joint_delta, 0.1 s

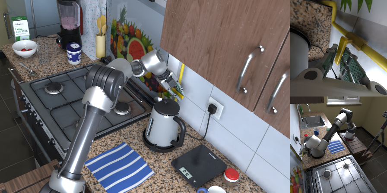R joints -31 40 78 -45 52 156, 994 145 194, 53 -33 -78, 81 -6 58, 19. Camera 82 -618 1088, 52 58 -62, 79 -60 11

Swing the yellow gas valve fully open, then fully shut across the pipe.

R499500499501501499496
